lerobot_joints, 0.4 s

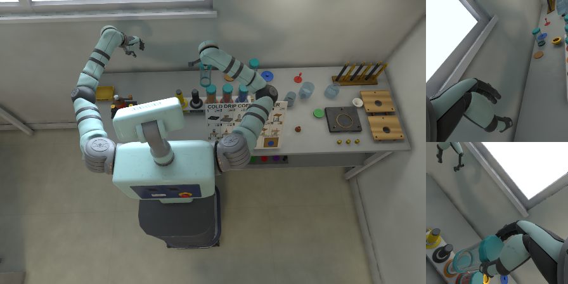R joints 67 46 -37 109 95 -122 95, 510 -137 425, -1 0 -100, 100 10 -1, 53, tips 13 7 104, 18 73 105, 3 73 105. L joints 71 42 -42 61 96 -80 15, 651 195 358, 0 0 -100, -83 56 0, 40, tips 13 -13 105, 18 -66 105, 4 -65 105. Torso joints 351. Base. Camera -308 -159 1419, 40 0 -92, -3 -100 -1
{"right_j1.pos": 67.3, "right_j2.pos": 46.3, "right_j3.pos": -36.9, "right_j4.pos": 108.5, "right_j5.pos": 95.1, "right_j6.pos": -121.8, "right_j7.pos": 95.3, "right_grip.pos": 66, "right_thumb_x.pos": 13.3, "right_thumb_y.pos": 7.4, "right_thumb_z.pos": 104.4, "right_index_x.pos": 17.9, "right_index_y.pos": 72.6, "right_index_z.pos": 105.3, "right_middle_x.pos": 3.4, "right_middle_y.pos": 73.2, "right_middle_z.pos": 105.4, "left_j1.pos": 70.9, "left_j2.pos": 41.5, "left_j3.pos": -41.8, "left_j4.pos": 61.0, "left_j5.pos": 95.7, "left_j6.pos": -79.9, "left_j7.pos": 15.0, "left_grip.pos": 50, "left_thumb_x.pos": 12.7, "left_thumb_y.pos": -12.8, "left_thumb_z.pos": 104.5, "left_index_x.pos": 18.0, "left_index_y.pos": -65.7, "left_index_z.pos": 105.0, "left_middle_x.pos": 3.7, "left_middle_y.pos": -65.2, "left_middle_z.pos": 105.1, "t1.pos": 350.7, "forward.pos": 0.0, "left.pos": 0.0, "turn_left.pos": 0.0}

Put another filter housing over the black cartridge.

{"right_j1.pos": 64.4, "right_j2.pos": 33.6, "right_j3.pos": -43.3, "right_j4.pos": 99.0, "right_j5.pos": 77.0, "right_j6.pos": -112.7, "right_j7.pos": 91.0, "right_grip.pos": 47, "right_thumb_x.pos": 13.9, "right_thumb_y.pos": 22.1, "right_thumb_z.pos": 103.6, "right_index_x.pos": 17.9, "right_index_y.pos": 63.9, "right_index_z.pos": 105.8, "right_middle_x.pos": 3.2, "right_middle_y.pos": 66.7, "right_middle_z.pos": 105.0, "left_j1.pos": 70.9, "left_j2.pos": 41.7, "left_j3.pos": -41.8, "left_j4.pos": 61.3, "left_j5.pos": 95.8, "left_j6.pos": -80.0, "left_j7.pos": 15.2, "left_grip.pos": 50, "left_thumb_x.pos": 12.8, "left_thumb_y.pos": -12.6, "left_thumb_z.pos": 104.6, "left_index_x.pos": 18.1, "left_index_y.pos": -65.6, "left_index_z.pos": 105.9, "left_middle_x.pos": 3.7, "left_middle_y.pos": -65.3, "left_middle_z.pos": 105.1, "t1.pos": 350.4, "forward.pos": 0.1, "left.pos": 0.1, "turn_left.pos": 0.0}
